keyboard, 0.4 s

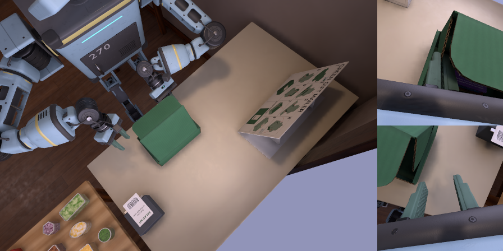R -336 852 220, 29 91 -29, -23 -23 -94, 43. L -125 898 388, 58 57 -58, -67 -7 -74, 2. Base. Camera 1049, -8 95 31, 100 9 0

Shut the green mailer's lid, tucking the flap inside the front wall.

R> d11 r36 s18 i3 q21 j12 z13 L> r1 s1 x2
